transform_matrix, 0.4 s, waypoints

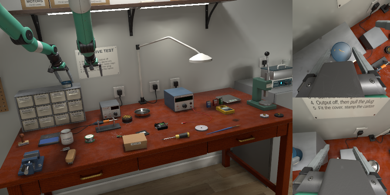R 521 -216 296, 60 -8 -80, -12 -99 1, 80. L 509 -29 283, 43 -19 -88, -41 -91 0, 73. Base. Camera -1140 -223 601, 94 -19 -29, -22 -97 -8
right matrix: 0.795 -0.120 0.595 0.521 -0.093 -0.993 -0.076 -0.216 0.600 0.005 -0.800 0.296; gripper: 0.080
left matrix: 0.807 -0.406 0.430 0.509 -0.357 -0.914 -0.192 -0.029 0.471 0.001 -0.882 0.283; gripper: 0.073
base: 0.000 0.000 0.000

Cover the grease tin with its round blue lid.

left matrix: 0.801 -0.406 0.440 0.507 -0.353 -0.914 -0.202 -0.029 0.484 0.007 -0.875 0.291; gripper: 0.080
